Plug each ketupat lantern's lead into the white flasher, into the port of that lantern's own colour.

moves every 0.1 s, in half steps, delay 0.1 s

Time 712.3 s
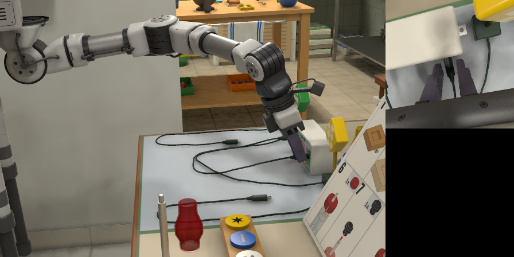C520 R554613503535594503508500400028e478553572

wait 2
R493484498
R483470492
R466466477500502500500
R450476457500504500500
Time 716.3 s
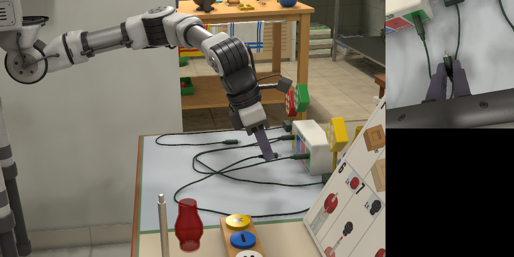C520 R537607499535594501504500400011e477547579

R530502608501494502500
R533510597500494500500
R536518579
R536526550500498500500
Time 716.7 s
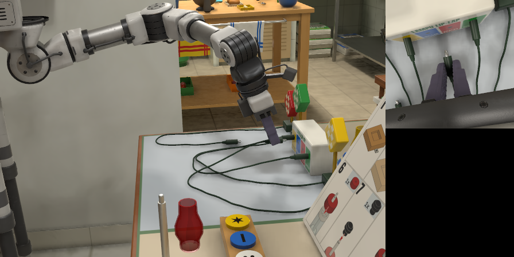C520 R544609519534594502507500400011e475548593

R530526523
R516518506
hold
hold
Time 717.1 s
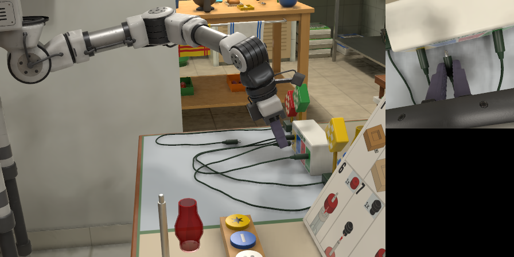C520 R548613522534594503508500400011e475550593

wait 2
R506500500
R510500499
R515500500
R515500502
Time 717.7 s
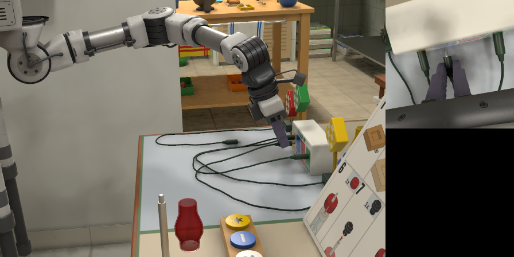C520 R549613521534594502508500400011e475551592

R517500501
R517500501
R520500503
R521500502
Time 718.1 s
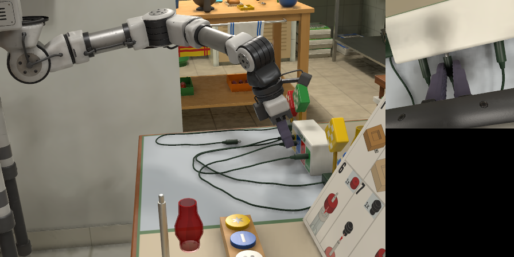C520 R552613522533594503508500400011e476552590

R517500501
R515500500
hold
hold
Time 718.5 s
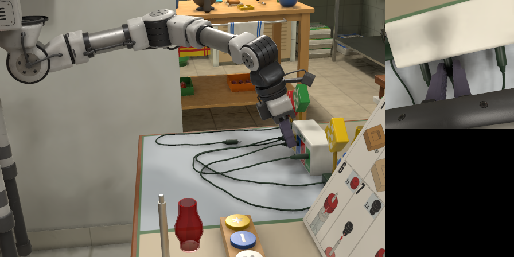C520 R553613522532595503508500400011e476552589

R509500502
R502500501
R500500500
R498500499
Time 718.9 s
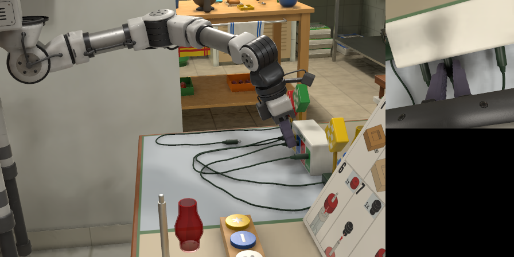C520 R553613522534594503508500400011e476552590

hold
hold
R498498501500500500517
R500498500
hold
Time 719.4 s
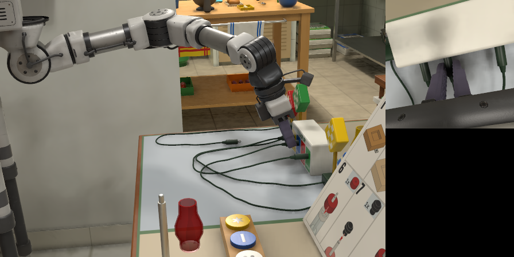C520 R553613522534594503508500400012e476551590

hold
hold
hold
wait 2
R492484500
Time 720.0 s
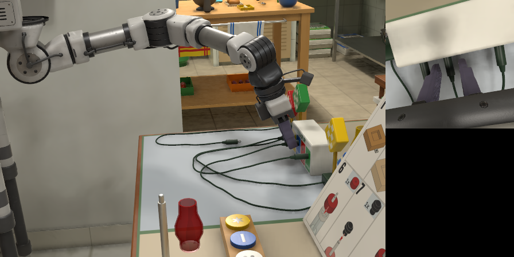C520 R553612522534594503508500400028e476551590

R481470506
R460466520
R439478539500502500500e478482565
R424492554501504502500
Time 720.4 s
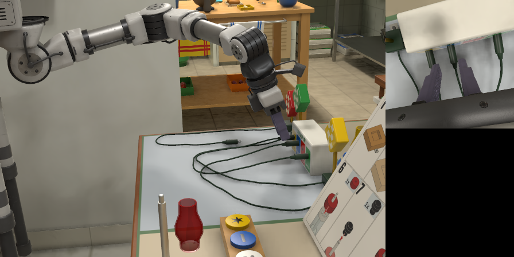C520 R545607526535594502507500400028e473547598

R420502561501504502500
R419510564500504500500
R416510562500504500500
R420510559
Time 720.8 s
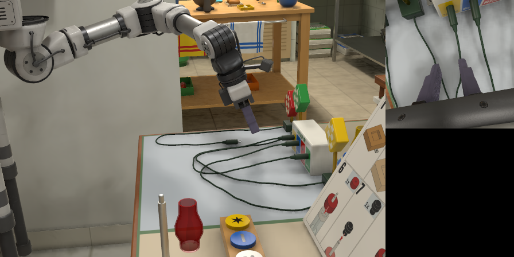C520 R528608538535594501504500400028e464545616

R429508555501502502500
R446506543501502502500
R465504529
R481504514
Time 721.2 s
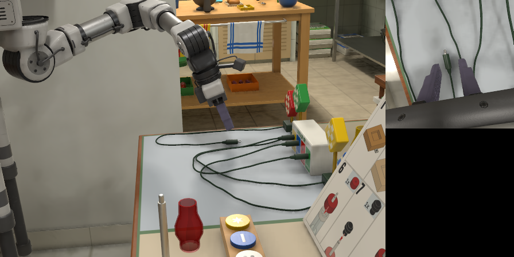C520 R516609548535594501503500400028e456543627

hold
hold
hold
R502514501500502500493
R506530500
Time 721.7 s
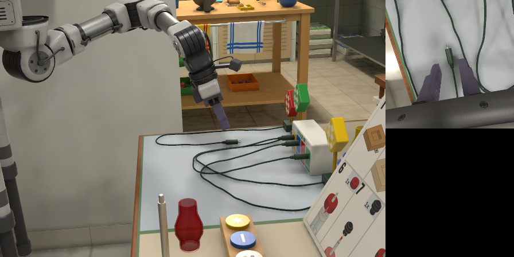C520 R516610548534594501503500400028e455544628

R509544502500500500500
R511548503
R511538501
R508524500
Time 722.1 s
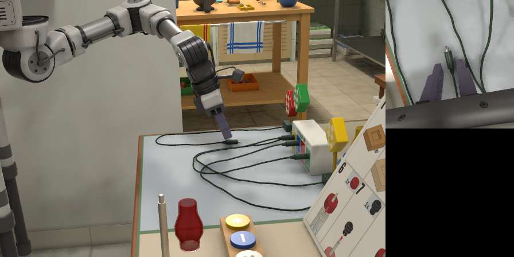C520 R517618548534594501503500400021e457548627

R504514501
R502508501
R502504499
hold
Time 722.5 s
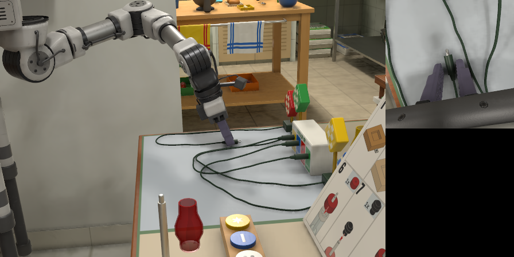C520 R518621549534594501503500400021e458549627

hold
R500500500500500500479
hold
hold
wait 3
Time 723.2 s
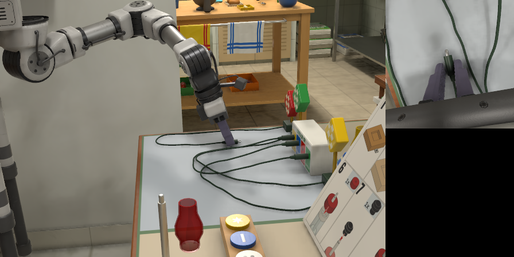C520 R518621548534594501503500400012e458549627

hold
hold
R507484496
R514464492
R522446483
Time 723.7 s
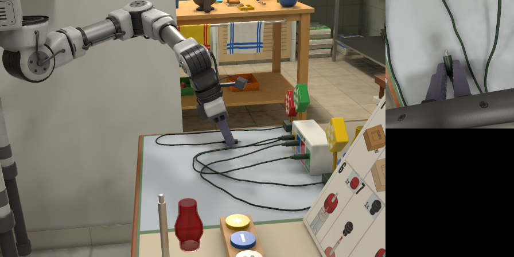C520 R519619548534594501503500400011e458548626

R527440473500498500500
R540450451
R548468431500498500500e545500433
R553484418500496500500
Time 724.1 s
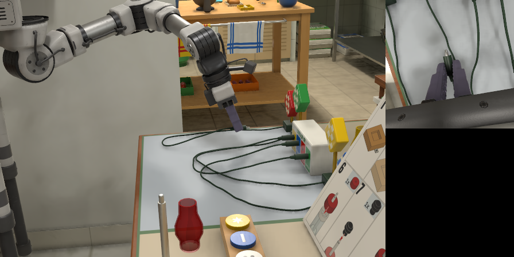C520 R526608540534594501504500400011e464544616

R553496411
R552500409499496498500
R553502411499496498500
R553510424
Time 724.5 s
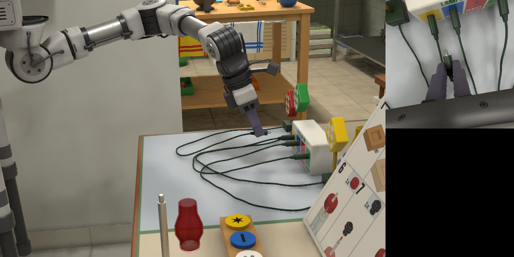C520 R539607520534594502507500400011e473547596

R552522443500498500500
R543528469
R530526489
R517516501
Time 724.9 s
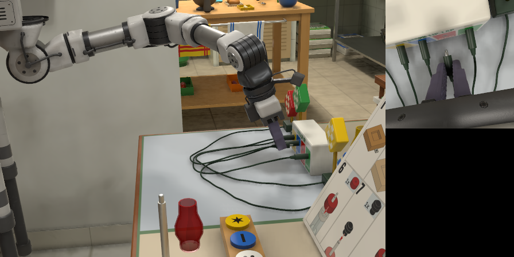C520 R547612512534594503508500400011e477551585

hold
hold
hold
R506500500
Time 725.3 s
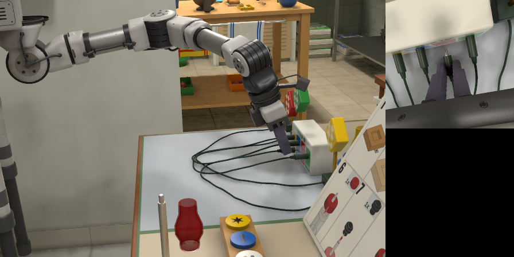C520 R548613512534594503508500400011e477551584

R515500500
R517500501
R517500501
R518500503
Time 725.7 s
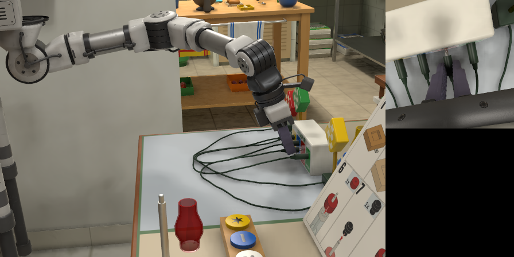C520 R551613512534594503508500400011e477552583

R520500503
R524500503
R523500501
R526502503
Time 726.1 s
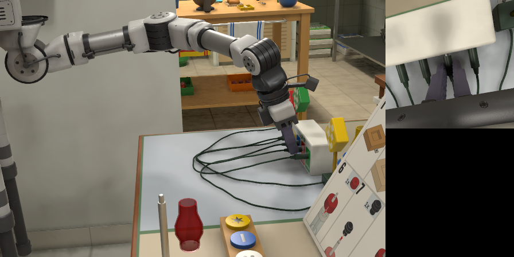C520 R553613512532595503508501400011e478553581

hold
R520500503498500494500
R517500501
R513500500
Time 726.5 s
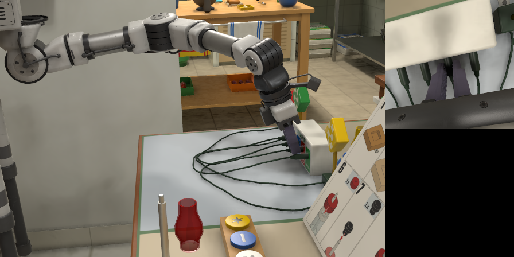C520 R553613512532595503508501400011e478553580

R506500500
R504500501
R502500499
hold
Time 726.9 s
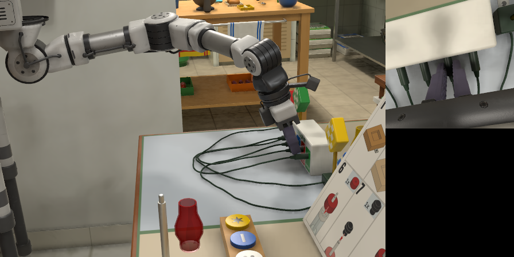C520 R553613512534594503508500400011e478552581

hold
R502500499499500498517
hold
hold
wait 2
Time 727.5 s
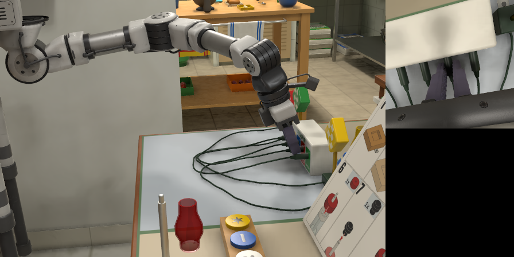C520 R553613512534594503508500400022e478552582

hold
hold
hold
R494482500
R485462500
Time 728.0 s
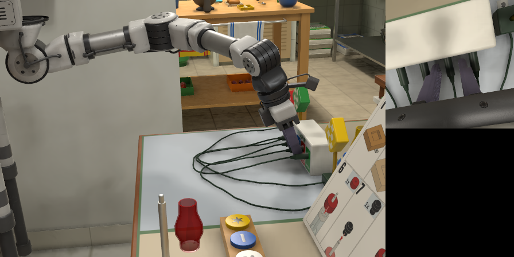C520 R553611512535594503508500400028e477552582

R470444498
R455438497
R436436496
R423438494
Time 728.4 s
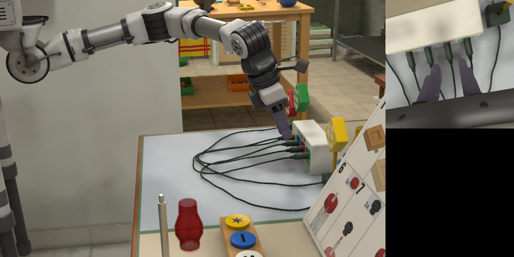C520 R544599512535594502508500400028e475544586

R417446493
R421452494
R438464495501500502500
R460476497
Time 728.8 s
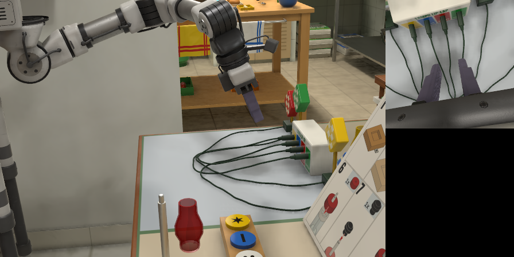C520 R529589510535594503508500400028e472536591

R479488498
hold
hold
hold
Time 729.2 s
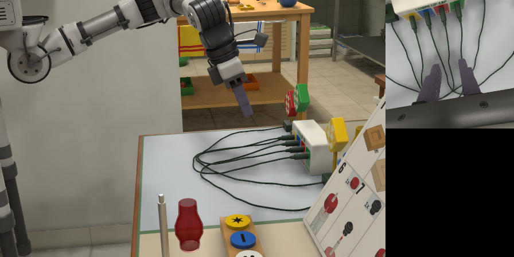C520 R526588510534594503508500400028e471535592

hold
hold
hold
hold
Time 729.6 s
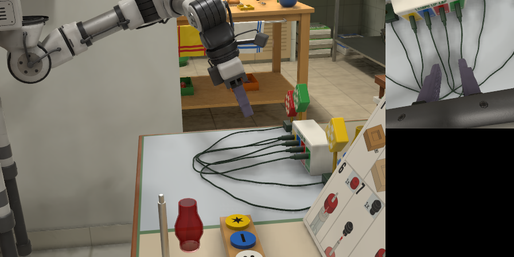C520 R526588510534594503508500400028e471535592

hold
hold
hold
hold
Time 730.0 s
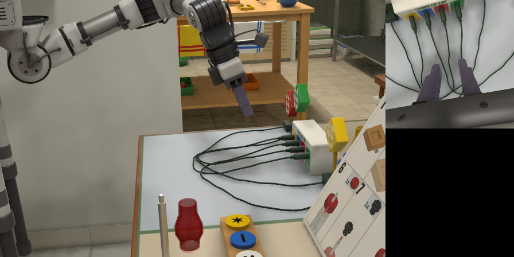C520 R526588510534594503508500400028e471535592

done
